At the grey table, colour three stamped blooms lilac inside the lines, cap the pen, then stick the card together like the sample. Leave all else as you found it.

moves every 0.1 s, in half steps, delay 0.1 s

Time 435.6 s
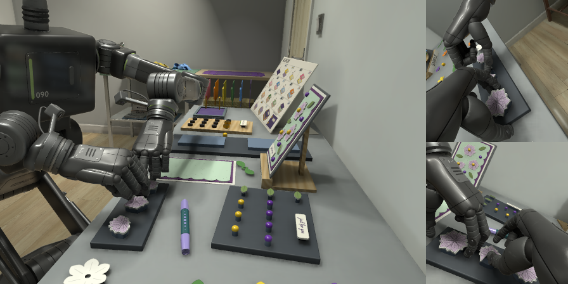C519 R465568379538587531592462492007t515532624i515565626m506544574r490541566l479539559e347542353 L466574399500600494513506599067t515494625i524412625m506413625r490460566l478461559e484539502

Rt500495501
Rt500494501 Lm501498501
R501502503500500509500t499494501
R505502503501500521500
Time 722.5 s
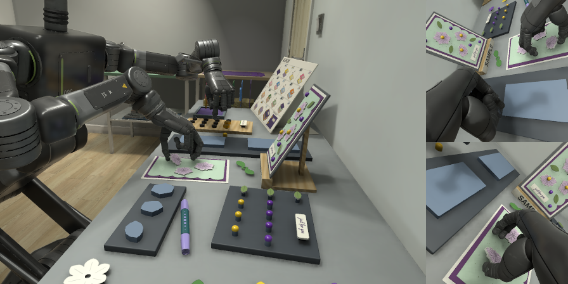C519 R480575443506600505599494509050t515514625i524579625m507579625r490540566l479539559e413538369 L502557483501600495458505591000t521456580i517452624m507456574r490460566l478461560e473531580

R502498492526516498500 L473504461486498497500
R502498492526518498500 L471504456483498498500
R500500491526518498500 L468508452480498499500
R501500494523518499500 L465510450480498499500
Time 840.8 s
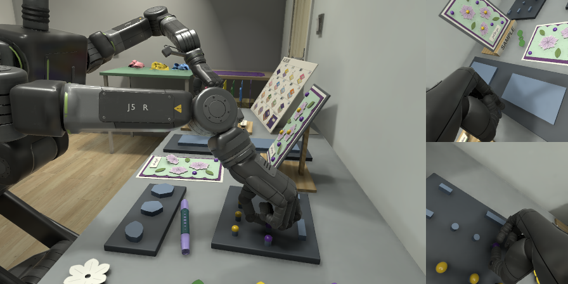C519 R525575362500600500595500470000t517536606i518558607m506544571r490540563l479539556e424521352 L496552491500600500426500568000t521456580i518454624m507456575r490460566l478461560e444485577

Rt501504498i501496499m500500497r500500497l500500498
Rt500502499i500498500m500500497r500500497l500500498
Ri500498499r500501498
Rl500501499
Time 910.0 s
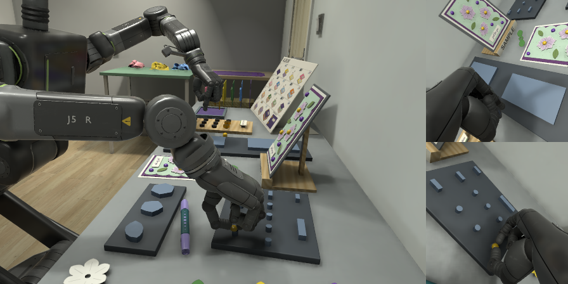C519 R510575359500600500600500506001t518535606i518556608m507544563r490542556l478541552e409520343 L495552491500600500426500568000t521456580i518454624m507456575r490460566l478461560e444485577

hold
R499496502m500501500r499502499l500500499
R499494502
R499486502
R496478503
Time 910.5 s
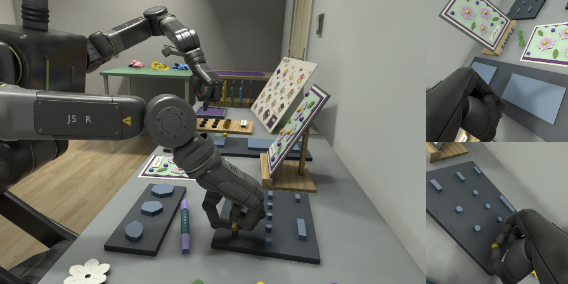C519 R510574359500600500600500506001t518535606i518556608m507545563r490543556l478542551e409520343 L496552491500600500426500568000t521456580i518454624m507456575r490460566l478461560e444485577

R494468511500498500500
R491462522502496501500
R484460539504492502500
R477462558505488503500
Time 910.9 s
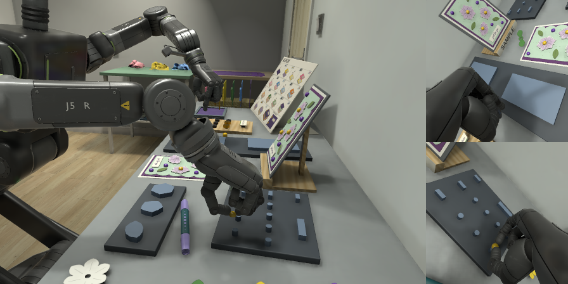C519 R509568363499600501600501509001t518535606i518556608m507545563r490543556l478541551e408518342 L495552491500600500426500568000t521456580i518454624m507456575r490460566l478461560e444485577

R470466579504484505500
R466474597506480505500
R463482607506478505500e509490505
R461488606508478506500e512490506
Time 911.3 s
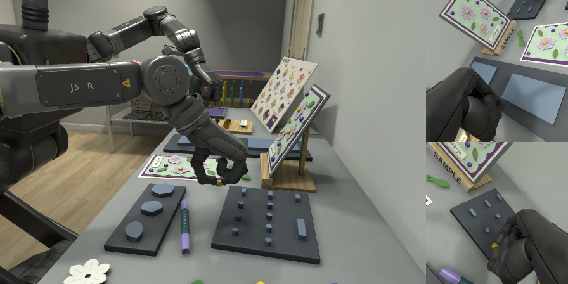C519 R501563384495600505597503524001t518535606i518556608m507545563r490543556l478541551e409517342 L495552491500600500426500568000t521456580i518454624m507456575r490460566l478461560e444485577

R459492609507476508500
R459498609507476508500
R461500610507476508500
R459504609507478508500
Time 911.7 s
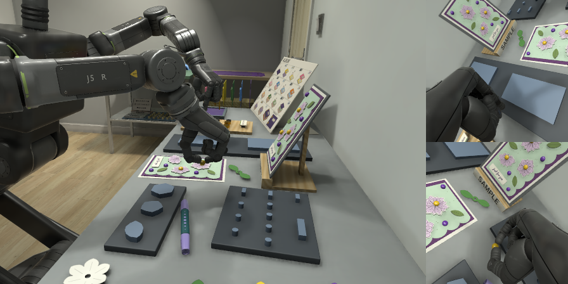C519 R494562404489599508592507538001t518535606i518556608m507545563r490543556l478541551e413516345 L496552491500600500426500568000t521456580i518454624m507456575r490460566l478461560e445485577

R460506608505478507500e536500521
R460512608505478507500t499506498i501493496e543500527
R463514607505478507500e545504530
R464518601505478507500e544508532
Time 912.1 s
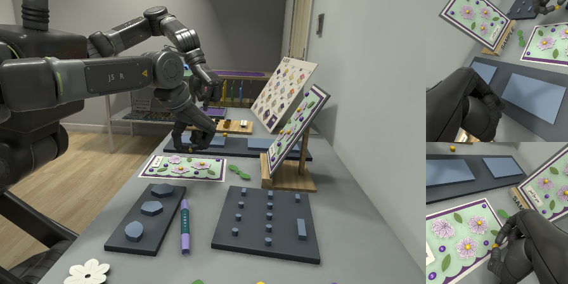C519 R486565425483598509585510552001t517534606i518556608m507545563r490543556l478541551e421517350 L496552491500600500426500568000t521456580i518454624m507456575r490460566l478461560e444485577

R467516589505480507500
R472516571503484506500
R481510551503490504500
R486506531502494501500
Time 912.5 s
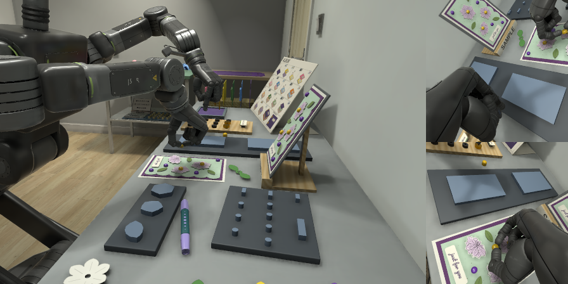C519 R480568441478597509578512562001t516534607i519556608m507545563r490543556l478541551e428519356 L496552491500600499426500568000t521456580i518454624m507456575r490460566l478461560e444485577

R493502514
Rt501507497i501494497
hold
hold
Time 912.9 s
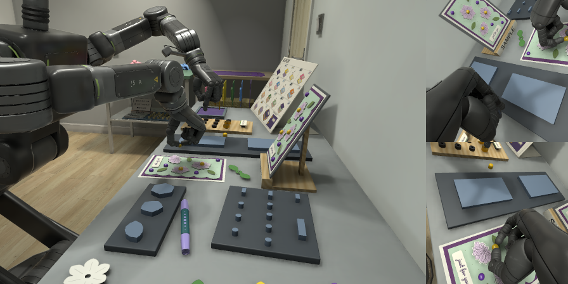C519 R480569443477597509577512563001t516534607i519556608m507545563r490543556l478541551e429519356 L495552491500600499426500568000t521456580i518454624m507456575r490460566l478461560e444485577

hold
hold
R499498497
hold
hold
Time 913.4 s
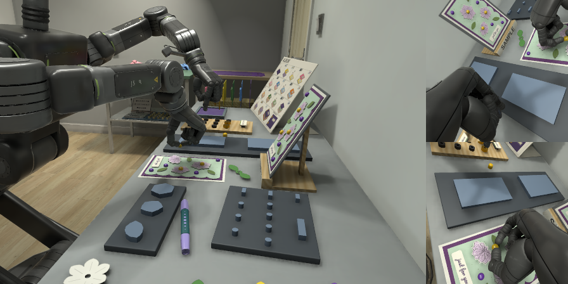C519 R480569442477597509577512563001t516534607i519556608m507545563r490543556l478541551e429519356 L496552491500600499426500568000t521456580i518454624m507456575r490460566l478461560e444485577

hold
R497502501
R496508503t502507496
R494518503
R492524503
R492528503
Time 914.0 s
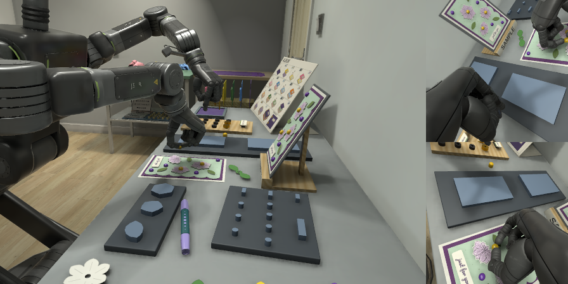C519 R479572443477597509577512563001t517535606i518556608m507545563r490543556l478541551e429521356 L496552491500600499426500568000t521456580i518454624m507456575r490460566l478461560e444485577

R492528503
R492524503
R494518503
R495512502500500500500
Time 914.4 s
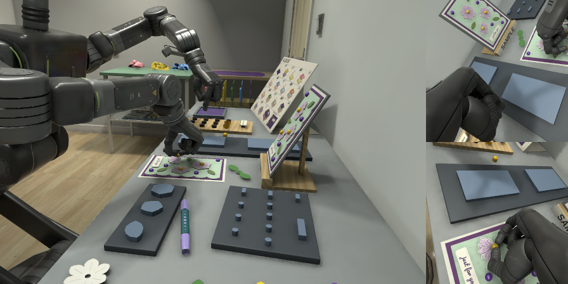C519 R478577443477597509577512563001t518535606i518556608m507545563r490543556l478541551e429523356 L496552491500600499426500568000t521456580i518454624m507456575r490460566l478461560e444485577

R496510500
hold
R498504499
hold
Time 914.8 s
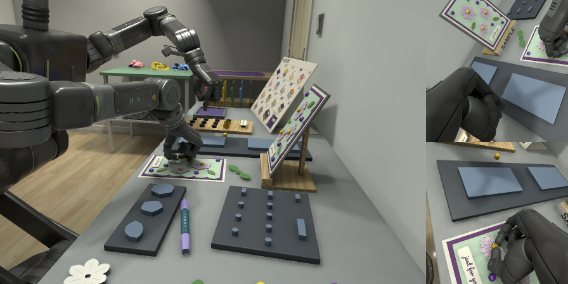C519 R478579444477597510577512563001t518535606i518556608m507545563r490543556l478541551e429524356 L495552491500600499426501568000t521456580i518454624m507456575r490460566l478461560e444485577

hold
hold
R498500499t500505498i501496498
Rt500502499i500499499
R498498499t500499500i500501500
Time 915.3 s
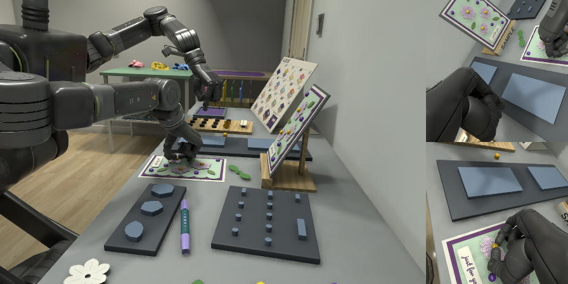C519 R478579443477597509577512563001t518534606i519556608m507545563r490543556l478541551e429524356 L496552491500600499426500568000t521456580i518454624m507456575r490460566l478461560e445485577

Rt500498500
R498496499t500497500i500502500
Rt500497500i499505500m500499503r500499502l500499501
Rt500499500m500499507r501496504l501497503
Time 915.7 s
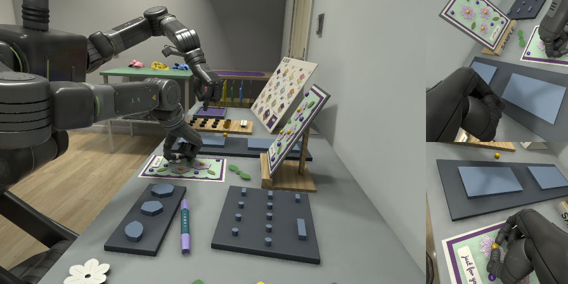C519 R478579443477597509577512563006t518531606i518559608m507545564r490543556l478541551e429524356 L496552491500600499426500568000t521456580i518454624m507456575r490460566l478461560e444485577

Rm500498507r500499505l501498505
Rm500499507r500497505
R500496500m500500505r500500506
Rm500500502l500501503
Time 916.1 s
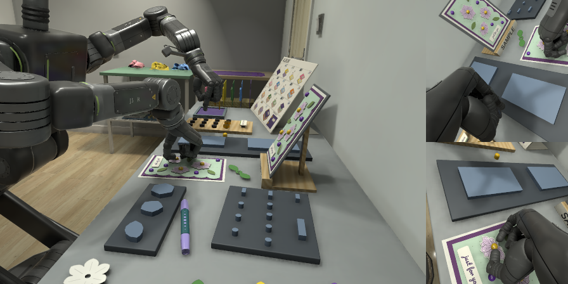C519 R478578443477597509577512563006t518532606i518562608m507543573r490540563l478539556e429524356 L496552491500600499426500568000t521456580i518454624m507456575r490460566l478461560e444485577

Rm500500502r500501503
Rr500500502l500500502
Rl500500502
hold
Rl501500501
hold
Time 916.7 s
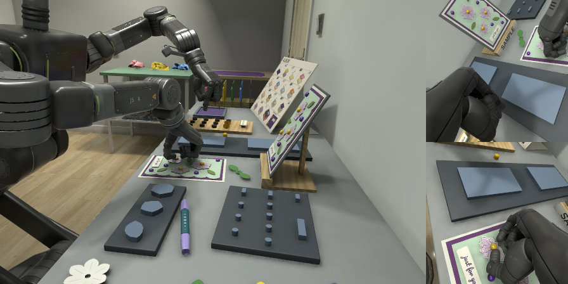C519 R478578443477597509577512563006t518532606i518562608m507543574r490540566l479540559e429524356 L496552491500600499426500568000t521456580i518454624m507456575r490460566l478461560e444485577

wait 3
R499498502
R501498503
R503498504
Re504494505
R501500503
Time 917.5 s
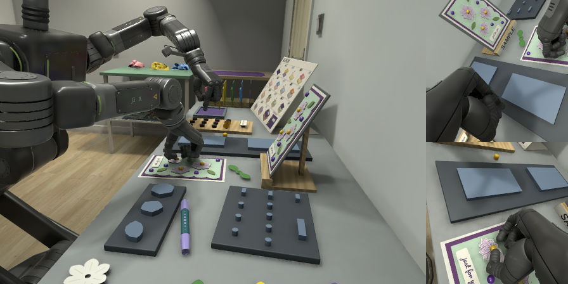C519 R478578444477597509577512563006t518532606i518562608m507543574r490540566l479540559e429524357 L496552491500600499426500568000t521456580i518454624m507456575r490460566l478461560e444485577

R501498503
hold
R500498500
hold
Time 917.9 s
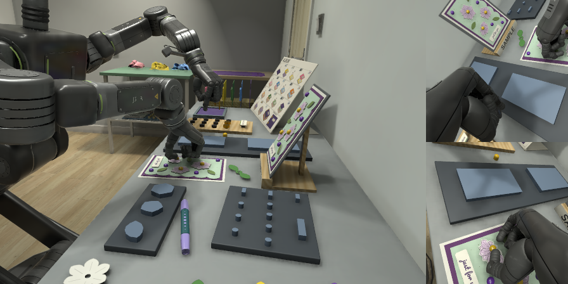C519 R479579444477597509577512563006t518532606i518562608m507543574r490540566l479540559e430523357 L496552491500600499426500568000t521456580i518454624m507456575r490460566l478461560e444485577

hold
hold
R497498501
R495496502
R492496503
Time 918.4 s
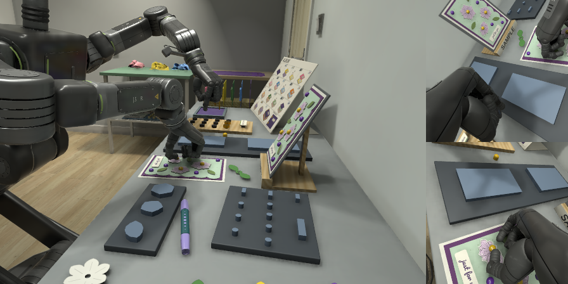C519 R479579445477597509577512563006t518532606i518562608m507543574r490540566l479540559e430523357 L496552491500600499426500568000t521456580i518454624m507456575r490460566l478461560e444485577

R492494503
R490494502
R487494503
R487494500
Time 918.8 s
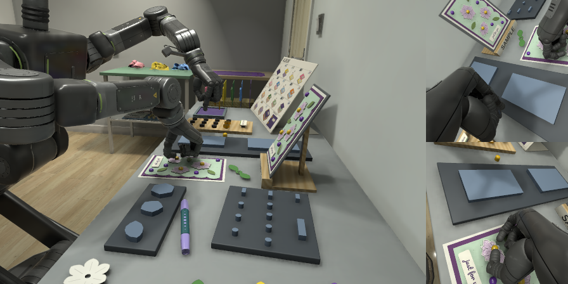C519 R477578445477597509577512563006t518532606i518562608m507543574r490540566l479540559e429523357 L496552491500600499426500568000t521456580i518454624m507456575r490460566l478461560e444485577

R488496501
R491496500
R492498498
R496498495
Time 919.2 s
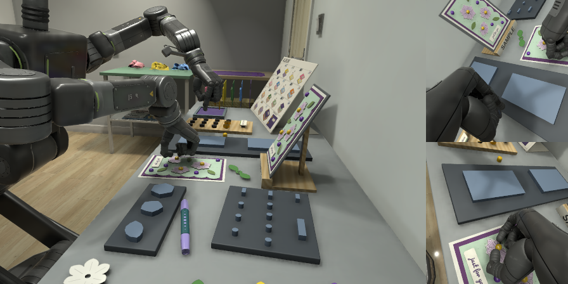C519 R475577445477597509577512563006t518532606i518562608m507543574r490540566l479540559e429523356 L496552491500600499426500568000t521456580i518454624m507456575r490460566l478461560e444485577

R496498495
R497498496
R498498495
R498498495
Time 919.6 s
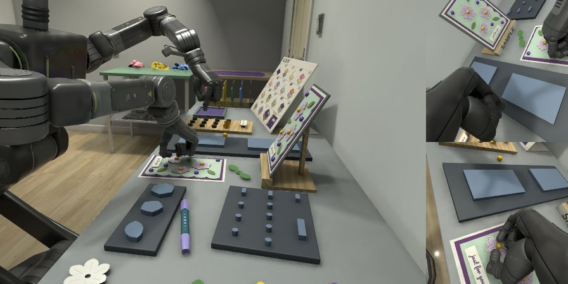C519 R475577444477597509577512563006t518532606i518562608m507543574r490540566l479540559e428523356 L496552491500600499426500568000t521456580i518454624m507456575r490460566l478461560e444485577

hold
hold
R499498497
hold
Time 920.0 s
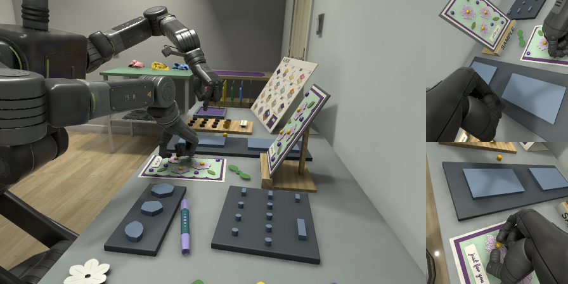C519 R475577443477597509577512563006t518532606i518562608m507543574r490540566l479540559e428523355 L496552491500600499426500568000t521456580i518454624m507456575r490460566l478461560e444485577

R498498499
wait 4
R500498500
R501500498
R503500499
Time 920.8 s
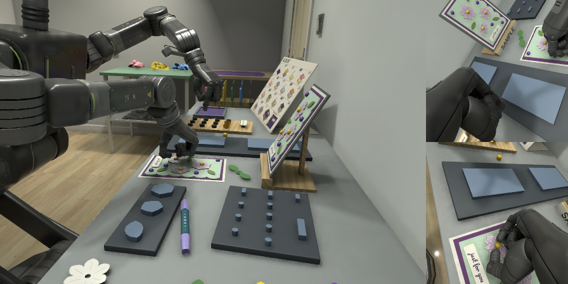C519 R475578443477597509577512563006t518532606i518562608m507543574r490540566l479540559e428523355 L496552491500600499426500568000t521456580i518454624m507456575r490460566l478461560e444485577

R505502498500504500500
R507500499498510499500
R504500500495516497500
R500498500493524496500
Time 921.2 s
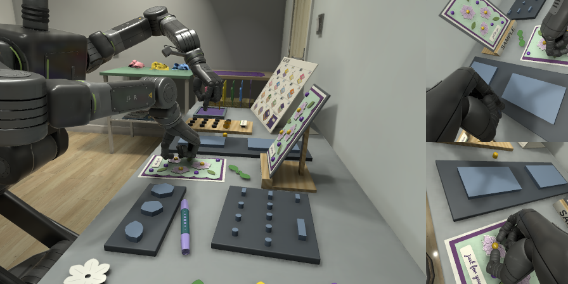C519 R477578443478597509581512558006t518532606i518562608m507543574r490540566l479540559e428523356 L496552491500600499426500568000t521456580i518454624m507456575r490460566l478461560e444485577

R498498499491530495500
R498496499491534495500e510488507
R498496499491536495500
R498496499491536495500
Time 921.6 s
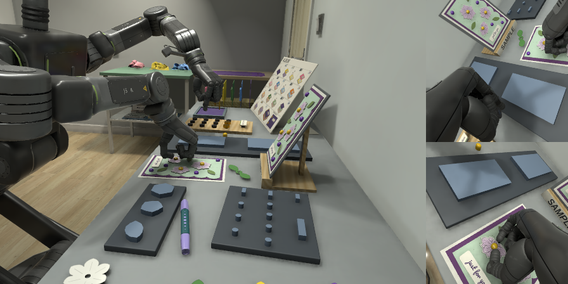C519 R477578443483598508592513537006t518532606i518562608m507543574r490540566l479540559e430521357 L495552491500600499426500568000t521456580i518454624m507456575r490460566l478461560e444485577

R498496499491534495500
R499496502491526495500
R500498500493520496500
R500500500496512498500
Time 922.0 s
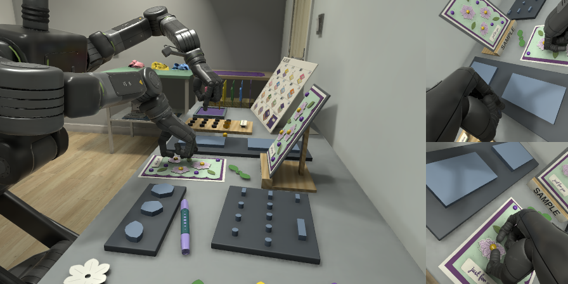C519 R477578443488599505598511517006t518532606i518562608m507543574r490540566l479540559e433521361 L496552491500600499426500568000t521456580i518454624m507456575r490460566l478461560e444485577

R502500501
R502500501
R504500500
hold
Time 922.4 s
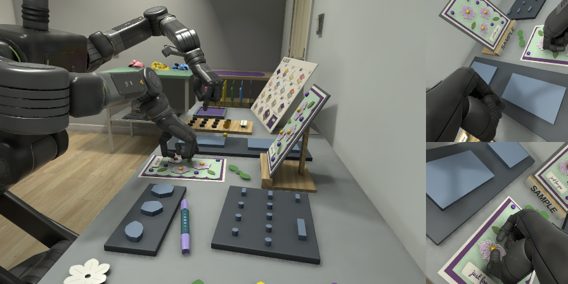C519 R478578443488599505598511515006t518532606i518562608m507543574r490540566l479540559e434521361 L496552491500600499426500568000t521456580i518454624m507456575r490460566l478461560e444485577

R502500501
R502498501
hold
R500498500
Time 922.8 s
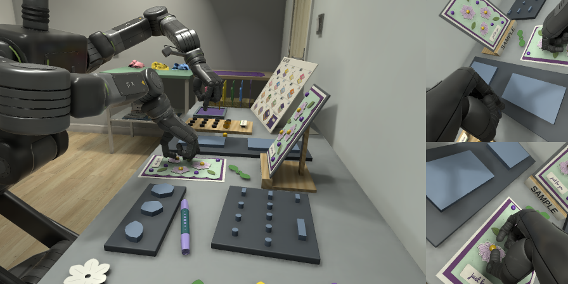C519 R479578443488599505598511515006t518532606i518562608m507543574r490540566l479540559e434521362 L496552491500600499426500568000t521456580i518454624m507456575r490460566l478461560e444485577

hold
hold
hold
hold
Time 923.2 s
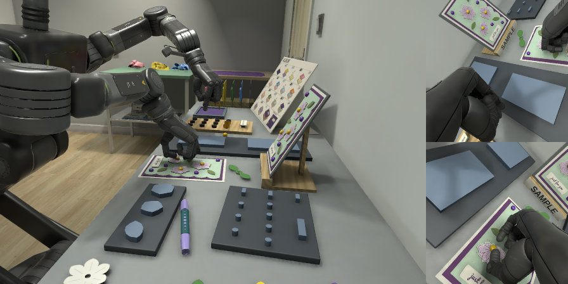C519 R479578443488599505598511515006t518532606i518562608m507543574r490540566l479540559e434521362 L496552491500600499426500568000t521456580i518454624m507456575r490460566l478461560e444485577

R496496498
R496492498
R498490499
R500490500
R504492502
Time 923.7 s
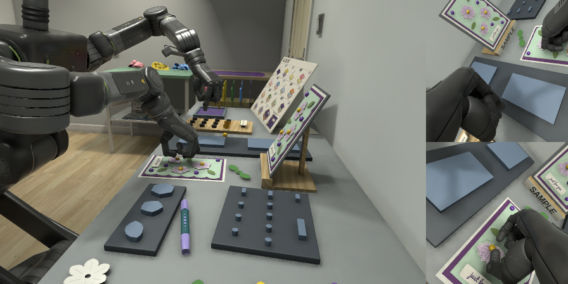C519 R479577443488599505598511515006t518532606i518562608m507543574r490540566l479540559e434521361 L496552491500600499426500568000t521456580i518454624m507456575r490460566l478461560e444485577

R508494502
R512498502
R511500501
R508502502
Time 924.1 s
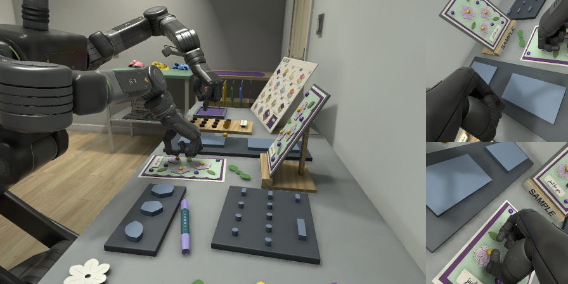C519 R481577443488599505598511515006t518532606i518562608m507543574r490540566l479540559e435521362 L496552491500600499426500568000t521456580i518454624m507456575r490460566l478461560e444485577

R504502500e503496504
R502504501
hold
R497504501
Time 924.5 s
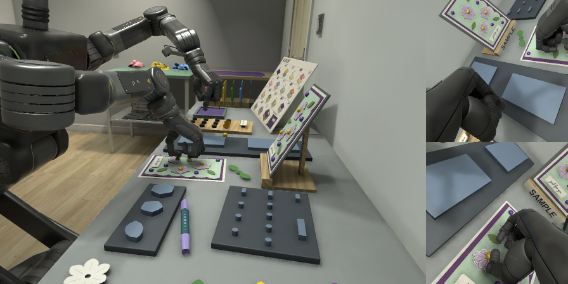C519 R482578444488599505598511515006t518532606i518562608m507543574r490540566l479540559e435520363 L495552491500600499426500568000t521456580i518454624m507456575r490460566l478461560e444485577

R496502500
hold
R495500497t500500501
hold
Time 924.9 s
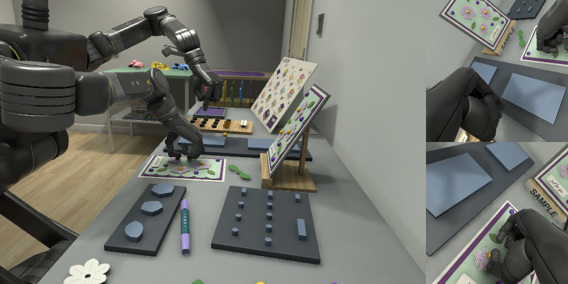C519 R482578444488599505598511515005t518532606i518562608m507543574r490540566l479540559e435521363 L496552491500600499426500568000t521456580i518454624m507456575r490460566l478461560e444485577

hold
R496502498t499499501
R496504498
hold
R496504498t499498502
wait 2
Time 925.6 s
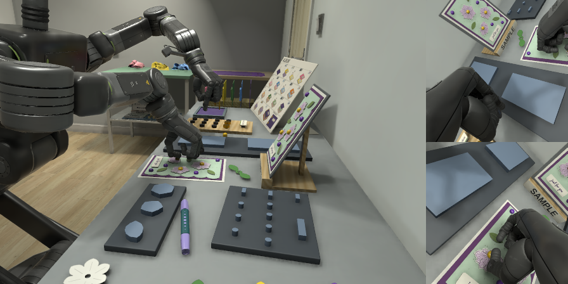C519 R481578444488599505598511515004t518533606i518562608m507543574r490540566l479540559e435521363 L495552491500600499426500568000t521456580i518454624m507456575r490460566l478461560e445485577

hold
Rt499497503
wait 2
Rt499496503
R496500498
R495496497500498500500
R495494497502494501500
R495492497504486502500
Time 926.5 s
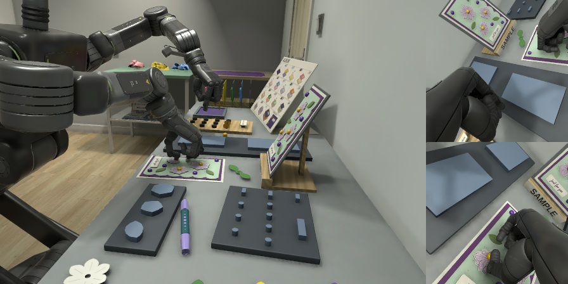C519 R481578443487599505598512518007t517530608i518562608m507543574r490540566l479540559e434520362 L496552491500600499426500568000t521456580i518454624m507456575r490460566l478461560e445485577

R494490499505478503500
R491492500509472505500t500501499
R491496500511470506500t501502498
R492498498511468506500
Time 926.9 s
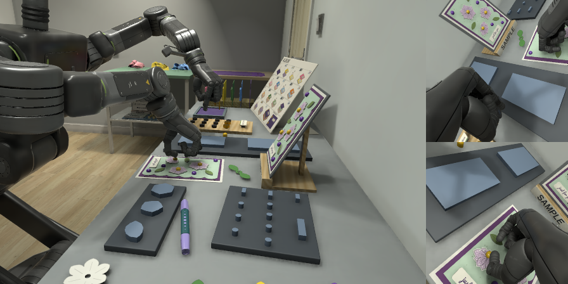C519 R479577443483598508593513535007t517530608i518562608m507543574r490540566l479540559e431521359 L495552491500600499426501568000t521456580i518454624m507456575r490460566l478461560e444485577

R491498500509468505500
R493498501507472504500
R493500501507478504500t500501500
R493502501505486503500
